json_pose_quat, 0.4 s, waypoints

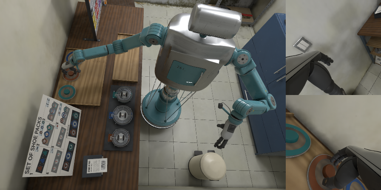R 223 -794 36, 0 -2 -100, 26 -97 2, 50, tips 15 15 125, 24 79 126, 6 80 125. L 445 251 270, 0 0 -100, -100 0 0, 96, tips 15 12 123, 21 -106 124, 4 -106 125. Base. Camera 766 -179 1176, -43 -3 -90, -27 96 9
{"right": {"position": [0.223, -0.794, 0.036], "rotation": [0.008, 0.992, 0.130, 0.000], "gripper": 0.050, "thumb": [0.015, 0.015, 0.125], "index": [0.024, 0.079, 0.126], "middle": [0.006, 0.080, 0.125]}, "left": {"position": [0.445, 0.251, 0.270], "rotation": [0.000, 0.707, -0.707, 0.000], "gripper": 0.096, "thumb": [0.015, 0.012, 0.123], "index": [0.021, -0.106, 0.124], "middle": [0.004, -0.106, 0.125]}, "base": [0.000, 0.000, 0.000]}

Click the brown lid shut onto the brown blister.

{"right": {"position": [0.223, -0.794, 0.031], "rotation": [0.009, 0.991, 0.130, 0.000], "gripper": 0.040, "thumb": [0.015, 0.022, 0.125], "index": [0.024, 0.074, 0.126], "middle": [0.006, 0.075, 0.125]}}
